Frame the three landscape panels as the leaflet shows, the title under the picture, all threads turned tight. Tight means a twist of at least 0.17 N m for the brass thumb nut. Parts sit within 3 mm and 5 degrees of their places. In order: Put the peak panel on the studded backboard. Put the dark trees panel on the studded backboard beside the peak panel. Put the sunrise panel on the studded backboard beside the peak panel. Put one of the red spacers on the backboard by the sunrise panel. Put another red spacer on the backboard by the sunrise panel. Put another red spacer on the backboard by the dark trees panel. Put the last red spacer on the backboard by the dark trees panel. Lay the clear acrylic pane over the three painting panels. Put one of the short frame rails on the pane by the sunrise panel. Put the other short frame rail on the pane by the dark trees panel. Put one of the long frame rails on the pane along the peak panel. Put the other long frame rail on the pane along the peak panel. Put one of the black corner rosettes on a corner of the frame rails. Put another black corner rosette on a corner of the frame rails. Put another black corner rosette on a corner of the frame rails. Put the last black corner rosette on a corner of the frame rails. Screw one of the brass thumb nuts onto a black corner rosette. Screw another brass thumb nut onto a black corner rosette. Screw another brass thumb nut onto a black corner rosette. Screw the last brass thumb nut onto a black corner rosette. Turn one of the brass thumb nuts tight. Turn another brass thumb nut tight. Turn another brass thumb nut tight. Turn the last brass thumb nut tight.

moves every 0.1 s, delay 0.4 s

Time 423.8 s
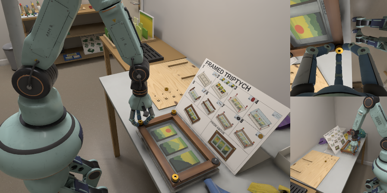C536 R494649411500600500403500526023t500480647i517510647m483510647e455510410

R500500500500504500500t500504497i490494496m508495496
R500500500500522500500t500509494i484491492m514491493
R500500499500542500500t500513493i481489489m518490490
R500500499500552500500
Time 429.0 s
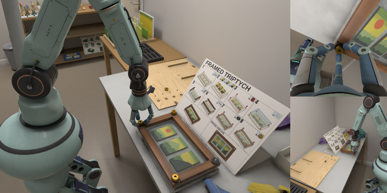C536 R493650411500600500550500413028t500478646i519511647m481511647e455510410

R500500499500445500500
R500500499500445500500
R500501499500445500500
R500501499500446500500
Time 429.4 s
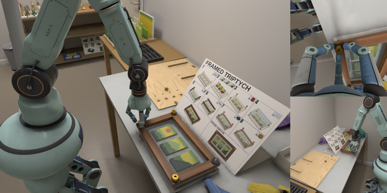C536 R493650411500600500598500478028t500478646i519511647m481511647e454510410

R501500500500446500500
R501499500500445500500
R501500500500445500500
R501500500500445500500
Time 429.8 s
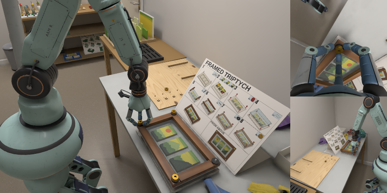C536 R493650410500600500581499558028t500478646i519511647m481511647e455510410

R501500500500446500500
R501500500500445500500
R501500500500445500500
R501500500500446500500
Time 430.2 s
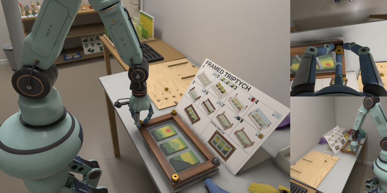C536 R494650410500600501512499599028t500478646i519511647m481511647e455510410

R500500501500446500500
R500500501500449500500
R500500501500468500500
R500500500
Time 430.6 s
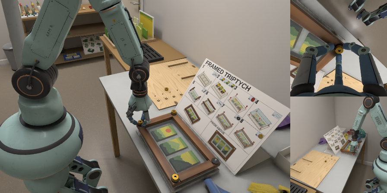C536 R494650410500600500435500576028t500478646i519511647m481511647e455510410

hold
hold
Rt500504500i495497499m504497500
R500500500500502500500
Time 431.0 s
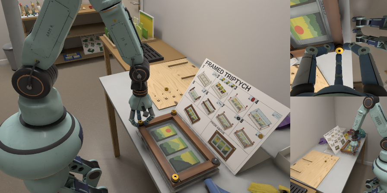C536 R494650411500600500403500526028t500478646i519511647m481511647e455510410

Rt500504500i495497500m504497500
Rt500504500i500501500m505497500
Rt500504501i500501500m501500500
R500500500500504499500t500504500m500500499
R500500500500522500500t500501499i495497498m505497498
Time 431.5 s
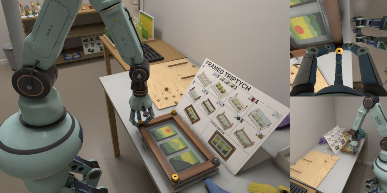C536 R494650411500600500404500527022t500481646i516509647m484510647e455510410

R500500499500542500500t500505497i489494495m512493495
R500500499500552500500t500508495i486492493m514491493
R500500499500553500500t500509495i485493492m515490491
R499500499500555500500t500510495i484492492m516489491
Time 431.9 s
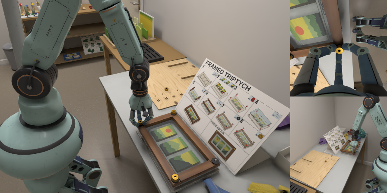C536 R494650411500600500405500530019t500485647i517510647m485509647e455510410

R499500500500555500500t500511494i482492490m517488489
R499500500500555500500i483492491
R499500500500555500500m517489490
R499500500500555500500
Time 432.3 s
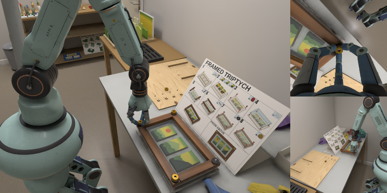C536 R494650410500600500447500585016t500486646i516508647m486509647e455510410

R499500500500555500500
R499500500500555501500
R499500501500556501500
R499500501500554500500
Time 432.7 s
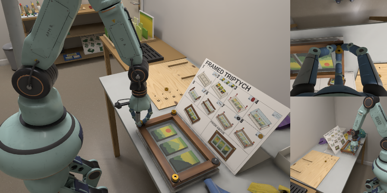C536 R494650410500600501527499596016t500485646i515508646m486508647e455510410

R499500501500554500500
R499500501500555500500
R500500501500556500500
R500500502500555500500
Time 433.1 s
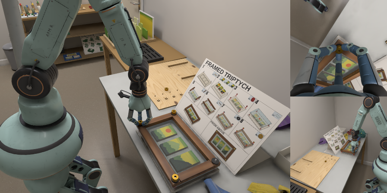C536 R493650411500600500590500544016t500485646i515508646m486508647e455510410

R500500502500555500500
R500500501500555500500
R500500501500554500500
R501500501500555500500
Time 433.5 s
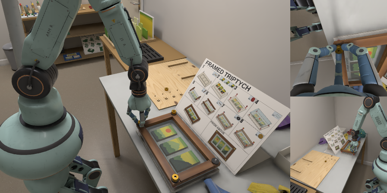C536 R493650411500600500593500463016t500485646i515508646m486508647e455510410

R501500501500555500500
R501500501500555500500
R501500501500555500500
R501500501500556500500
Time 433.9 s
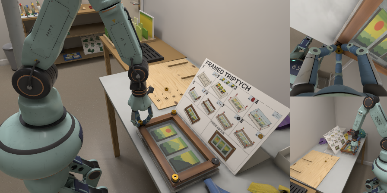C536 R493650411500600500536500407016t500486645i515508646m486508647e455510410

R501500500500556499500t500511495i483493491m517488490
R501500500500556499500
R501500500500552500500
R501500500500531500500
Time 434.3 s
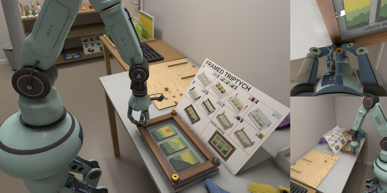C536 R494650411500600500455500410016t500486645i515508646m486509647e455510410

R501500500500511500500
hold
hold
Rt500506497i491496496m509494495
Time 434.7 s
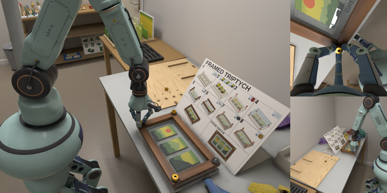C536 R494650411500600500404500472016t500485646i515508646m486508647e455510410

Rt500499500i500499500m501500500
Rt500498500i502501500m498501500
Rt500496500i503502500m497502500
Rt500496500i503502500m497502500
hold
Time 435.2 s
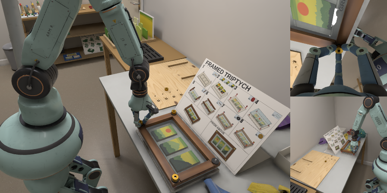C536 R494650411500600500402500481016t500485646i515509646m486508647e455510410

Rm498501500
Rt500498500
R500496500m499500499
R500490500
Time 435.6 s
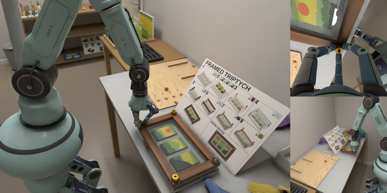C536 R494650411500600500402500481024t500481646i518510647m483510647e455510410

R500488500t500499501
R500489500
R500492500
hold
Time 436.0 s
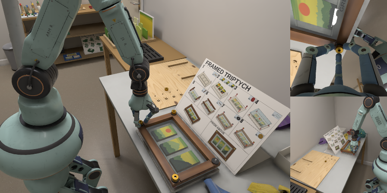C536 R494649411500600500402500481028t500479646i519511647m481511647e455510410

hold
hold
R504495510500493500500t500497500i503501500m497502500
R509490521500485500500
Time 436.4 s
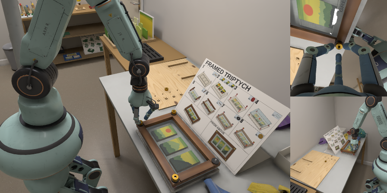C536 R494645411500600500402500481028t500478647i519511647m481511646e451507410

R513490533500474500500m498501500
R518492542500465500500i501501500
R520496546500461500500
R519498545501461500500
R519499546501460500500
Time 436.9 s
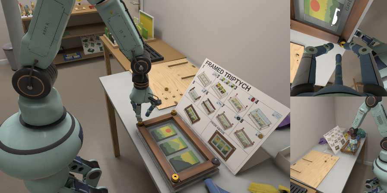C536 R496643415500600500405500470033t500476647i521512647m479512646e450507411

R519501546501460500500
R519502547501459500500
R519503545501461500500
R520504546501460500500
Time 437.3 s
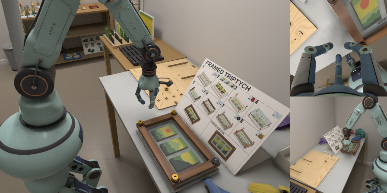C536 R504640434500600500436500424034t500475647i522512647m478512646e453510419

R520505546501460500500
R519507546501460500500
R519509545501460499500
R519512545501459499500
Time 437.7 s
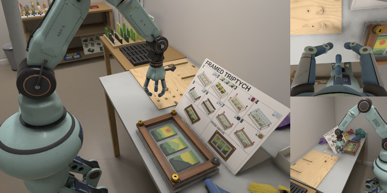C536 R512641455500600500492500400034t500475647i522513647m478512646e459516428

R518515544501460500500
R516519539501462500500
R514521533501466499500
R509521522501475499500
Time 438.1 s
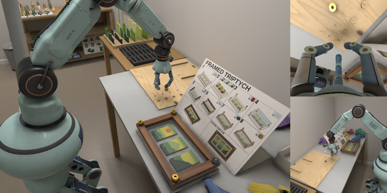C536 R521643475500600500550500413034t500475647i522513647m478512646e465527438

R505519512500485500500
R502511504500494500500
R501505501
R500501500501500499500
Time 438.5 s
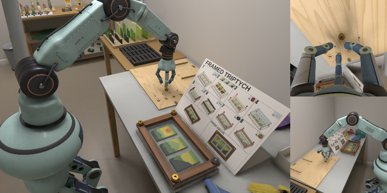C536 R528651492500600500589500455034t500475647i522513647m478512646e471541448

hold
hold
hold
R500504499
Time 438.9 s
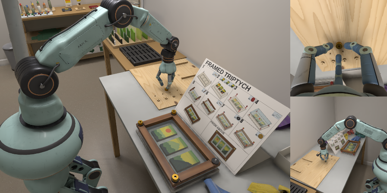C536 R530657496500600500595500468034t500475647i522513647m478512646e473547451

R500509499
R500512499
R500511500
R500509500
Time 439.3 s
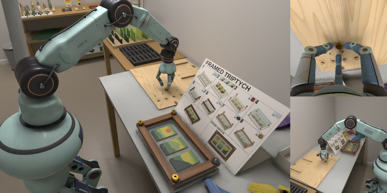C536 R530657496500600501595500468034t500475647i522513647m478512646e473546451

R500505500
R500502500
hold
hold
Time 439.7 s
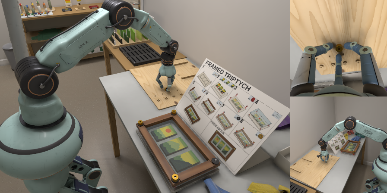C536 R530661495500600501595500468034t500475647i522513647m478512646e474549451

Rt500506500i495497500m504498500
hold
Rt500506500i495497500m504498500
Rt500506500i495497500m504498500
Rt500506500i495497500m504498500
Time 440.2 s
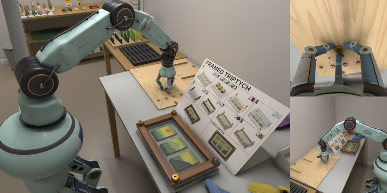C536 R530662495500600501595500468034t500475647i522512647m478512646e474550451

Rt500506500i495497500m504497500
Rt500502499i498499499m501499499
Rt500506497i492495496m508495496
Rt500511494i486492491m514492492
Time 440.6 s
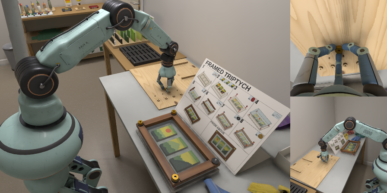C536 R530662495500600501595500468020t500484647i516509647m483510647e474550451

Rt500513493i483490490m517490491
R500498500
R500493500m517491491
R500491500
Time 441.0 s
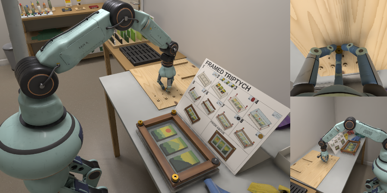C536 R530662495500600501595500468017t500486647i514508647m484509647e474550451

R500492500i485492491
R500494500
hold
hold
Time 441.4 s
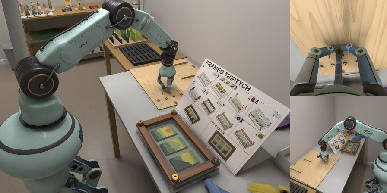C536 R530661495500600501595500468015t500486646i513508646m485509646e474549451

hold
R501486493500493501500
R501472483500484501500
R501468469500476500500
R501473457500470500500
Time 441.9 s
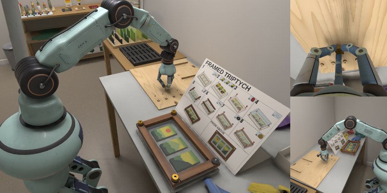C536 R530659495500600501595500468015t500487646i513508646m485509646e473547451

R503478450500468500500
R505483448499468500500
R506486446499467501500
R508489446499466501500
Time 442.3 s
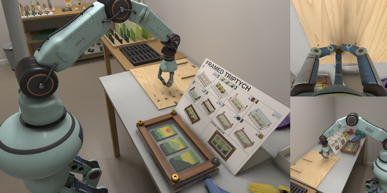C536 R530650488500600501599500489015t500487646i513508646m485509646e471539445

R509491447500467500500
R509492447500467500500
R510493447499467500500
R511495447499467500500
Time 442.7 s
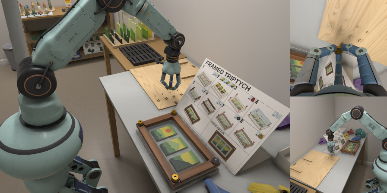C536 R532641465500600501593500538015t500487646i513508646m485509646e469528433

R513495446499467500500
R513496445499466500500i485492492m517490490
R514498447500467500500
R515498448500467500500
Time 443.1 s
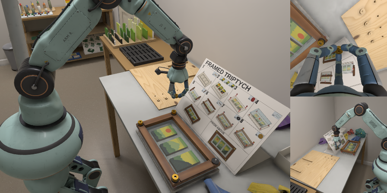C536 R536638441500600501563499578015t500487646i513508646m485509646e469523422

R516499447499466500500
R517500447499467500500
R518501447500467500500
R519502447500466500500
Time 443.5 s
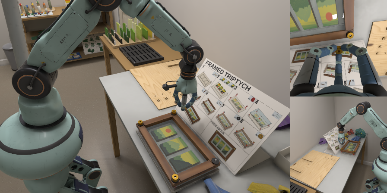C536 R541636418500600501518499598015t500487646i513508646m485509646e471523411

R520503448499466499500
R521505449499466499500
R522507452500468500500
R520509457500471500500
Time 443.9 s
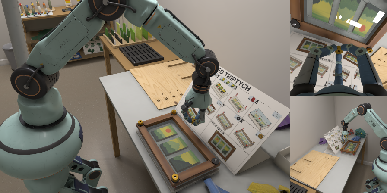C536 R549636394499600501468499595015t500487646i513508646m485509646e476528401

R515510469500479499500
R510510481499488499500
R505507491499495499500
hold
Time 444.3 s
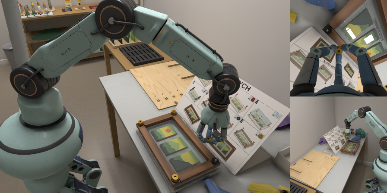C536 R558638372499600501427499568015t500487646i513508646m485509646e483538390

hold
R500500501
hold
Rt499511494m518491489
